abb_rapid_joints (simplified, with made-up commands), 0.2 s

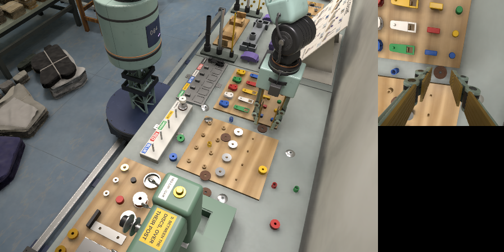R joints 24 52 96 -1 33 -113, 778 -339 831, -1 0 -100, 100 -1 -1, 45. Torso joints 149. Base. Camera 817 -1062 1590, -27 59 -76, 91 42 0
MoveAbsJ [24.2,51.7,96.3,-0.7,32.7,-113.2], v10, fine, tool0;
g_MoveTo 45.0;
Set_torso [148.6];
Set_base [0.0,0.0,0.0];

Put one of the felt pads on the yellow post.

MoveAbsJ [24.5,51.5,96.8,0.2,31.7,-114.0], v20, fine, tool0;
